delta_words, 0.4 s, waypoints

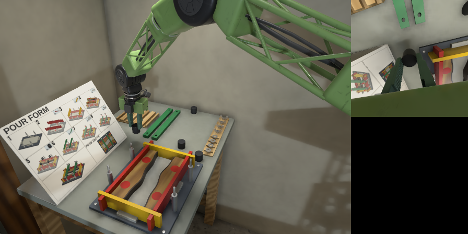R -172 565 865, 0 100 0, 92 1 -40, 32. Base. Camera 663, 0 51 86, 100 0 0

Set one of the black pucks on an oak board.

R left 1 up 52 near 76 tipaway 0 close 32 B500500500
